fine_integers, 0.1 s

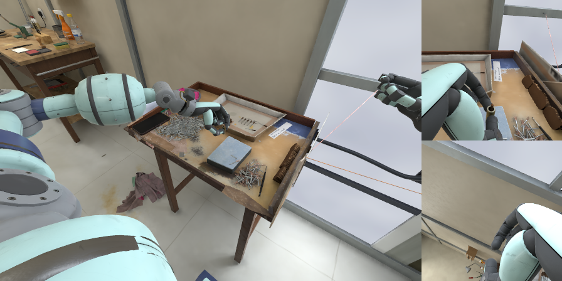R 612 -8 345, -34 91 25, 94 34 3, 7, tips 17 31 107, 18 62 108, 6 43 74, -10 40 66. L 518 296 133, 4 -62 -78, -100 -6 -1, 1, tips 18 -34 106, 19 -56 108, 7 -45 64, -10 -42 58. Camera 115 50 519, 59 45 -67, 60 -80 -1
61156,-778,34532,-7767,-11559,-10543,661,1703,3117,10651,1802,6228,10815,636,4329,7407,-999,4037,6579,51774,29594,13304,18933,-17868,6692,99,1754,-3447,10639,1853,-5620,10787,672,-4471,6396,-985,-4200,5762

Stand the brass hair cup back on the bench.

61164,-751,34507,-7758,-11552,-10549,617,1706,3109,10652,1718,6233,10801,632,4325,7386,-1001,4030,6537,50439,34697,9332,18543,-18067,6515,44,1780,-3837,10500,1915,-5283,10618,670,-4461,6449,-983,-4203,5754
